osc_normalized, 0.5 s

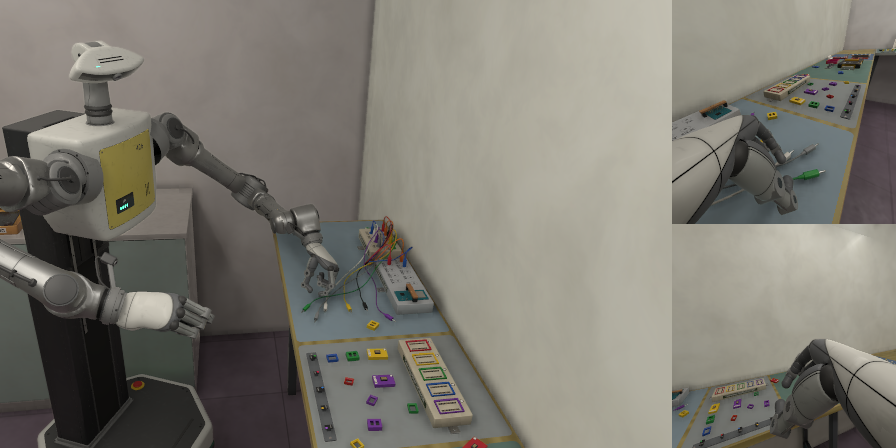R 537 -419 280, 43 60 -67, 90 -22 38, 8, tips 17 33 122, 19 68 124, 7 46 80, -11 44 71. L 610 122 33, -11 -47 -87, -97 23 0, 9, tips 17 -33 122, 18 -69 124, 7 -47 80, -11 -43 71. Base. Camera 967 -1196 901, -21 88 -42, 97 25 5

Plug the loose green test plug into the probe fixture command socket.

[0.000, 0.000, 0.000, 0.000, 0.000, 0.000, 0.85, 0.000, 0.000, 0.000, 0.000, 0.000, 0.000, 0.000, 0.000, 0.000, 0.000, 0.000, 0.000, -0.022, -0.075, -0.036, 0.000, 0.002, -0.021, 0.83, 0.000, 0.000, 0.000, 0.000, 0.000, 0.000, 0.000, 0.000, 0.000, 0.000, 0.000, 0.000, 0.000, 0.000, 0.000]
